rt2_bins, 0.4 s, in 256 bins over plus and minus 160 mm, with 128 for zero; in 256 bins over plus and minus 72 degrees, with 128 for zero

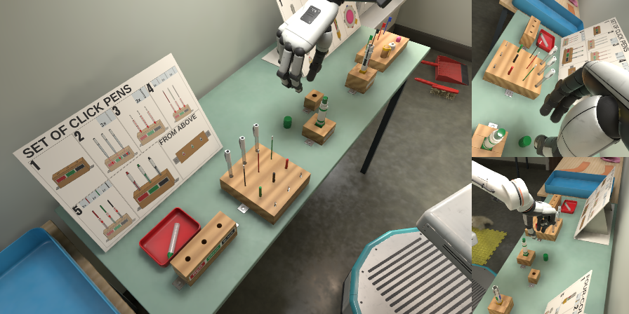R 597 279 185, 0 0 -100, -14 99 0, 32, tips 21 40 176, 34 93 178, 9 93 178, -14 57 94, -30 56 85. Camera 55 743 733, 57 -26 -78, -47 -88 -5

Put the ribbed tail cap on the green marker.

0 144 141 74 128 128 131 194 128 128 128 128 128 128 128 128 128 128 128 128 128 128 128
